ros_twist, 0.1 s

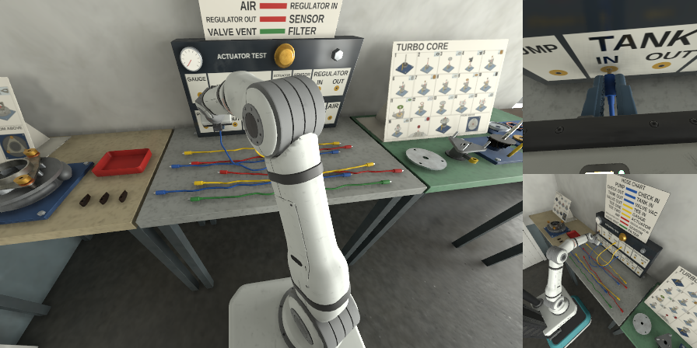R 720 221 904, 69 0 -72, 1 -100 1, 13. Base. Camera 5 138 1278, 72 -10 -69, -14 -99 0

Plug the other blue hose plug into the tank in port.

twist: {linear: {x: 0.034, y: -0.001, z: -0.002}, angular: {x: 0.00, y: 0.00, z: 0.00}}
gripper: {position: 0.000}
cmd_vel: {linear: {x: 0.000, y: 0.000}, angular: {z: 0.00}}
